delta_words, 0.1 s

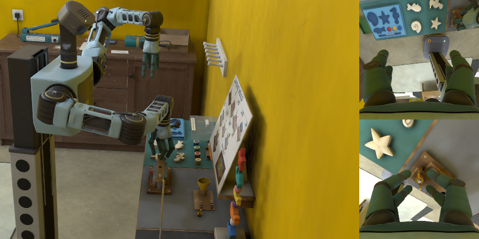R -18 925 1769, 0 100 0, 64 0 -77, 28, tips 18 -22 131, 19 22 131, -19 22 131, -19 -23 131. L -85 640 1997, 0 100 0, -12 0 -99, 112, tips 19 66 131, 19 -66 131, -19 -66 131, -19 66 131. Base. Camera 1011, 3 40 92, 100 -6 0

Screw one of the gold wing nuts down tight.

R away 1 tipaway 0i500500500m500500500r500500500 L right 0 B500500500
